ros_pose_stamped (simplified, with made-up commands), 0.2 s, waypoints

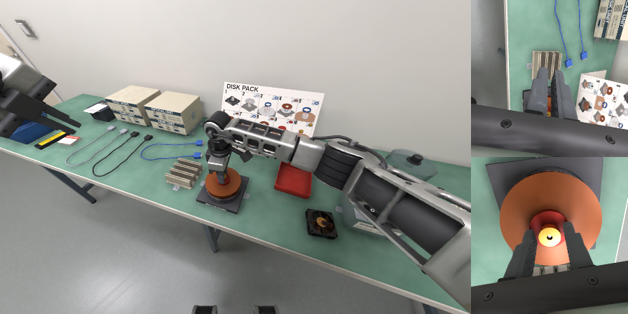R 461 44 91, 0 0 -100, -98 20 0, 34. L 399 351 344, 48 0 -88, 80 -41 44, 6. Base. Head 0 46. Camera 121 0 534, 70 0 -72, 0 -100 0
right_pose: {position: {x: 0.4608, y: 0.0443, z: 0.0914}, orientation: {x: 0.631, y: -0.776, z: -0.001, w: 0.002}}
right_gripper: {position: 0.0335}
left_pose: {position: {x: 0.3992, y: 0.3509, z: 0.3436}, orientation: {x: 0.815, y: 0.524, z: 0.208, w: 0.134}}
left_gripper: {position: 0.0064}
base: {forward: 0.0000, left: 0.0000, turn_left: 0.000}
head: {pan: 0.000, tilt: 0.797}

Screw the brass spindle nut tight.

right_pose: {position: {x: 0.4608, y: 0.0444, z: 0.0914}, orientation: {x: 0.739, y: -0.674, z: 0.000, w: 0.002}}
left_gripper: {position: 0.0082}
base: {forward: 0.0001, left: 0.0000, turn_left: 0.000}
